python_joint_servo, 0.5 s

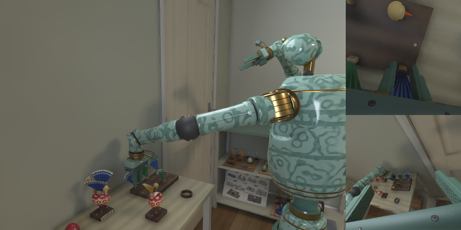R joints 97 46 -41 121 -113 85 23, 421 -89 570, 52 75 -41, 67 -66 -34, 110. L joints 73 56 -87 48 115 -82 37, 506 551 53, 2 0 -100, -36 93 -1, 24. Torso joints 389. Base. Camera -371 1037 585, 76 -61 -22, -62 -78 -1
right.servo_j([1.687, 0.807, -0.722, 2.113, -1.971, 1.478, 0.409])
right.gripper.move(0.110)
left.servo_j([1.270, 0.971, -1.511, 0.835, 2.000, -1.440, 0.639])
left.gripper.move(0.024)
torso.move(0.389)
base.move(0.000, 0.000, 0.000)

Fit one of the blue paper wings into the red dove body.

left.servo_j([1.248, 0.948, -1.505, 0.797, 1.994, -1.415, 0.613])
left.gripper.move(0.000)
